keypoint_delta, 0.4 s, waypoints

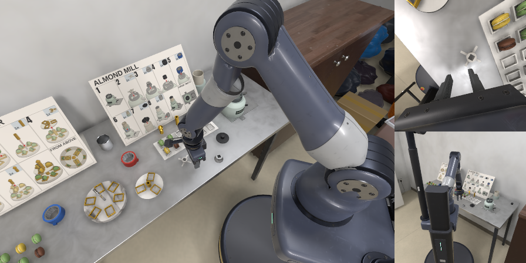R -27 707 403, 0 100 0, -40 0 92, 40. Base. Camera 747, -2 79 61, 100 2 0

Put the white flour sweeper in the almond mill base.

R474482515499500501499500501
